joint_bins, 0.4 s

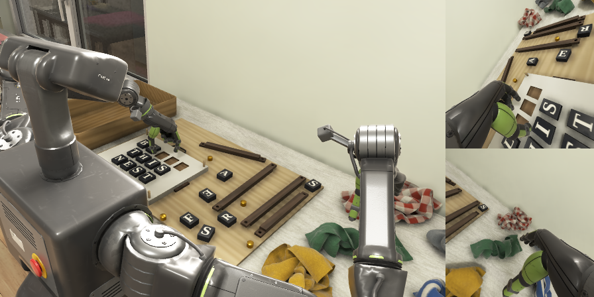R joints 77 70 -42 103 -105 93 -154, 481 -387 219, 0 0 -100, 100 0 0, 96, tips 15 -12 123, 21 106 124, 4 106 125, -13 107 122, -28 104 102. L joints 115 68 -118 113 92 -45 9, 471 253 71, -1 -1 -100, -81 58 1, 35, tips 15 -12 124, 15 -81 125, 6 -43 74, -9 -40 65, -22 -40 59. Torso joints 301. Base. Camera -211 -552 724, 66 54 -52, 66 -75 5

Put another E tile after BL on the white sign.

129 128 128 128 128 129 128 255 128 128 128 128 128 128 128 128 128 128 128 128 128 128 128 120 100 135 123 165 135 73 93 128 128 128 128 128 128 128 128 128 128 128 129 128 128 128 127 128 128 128
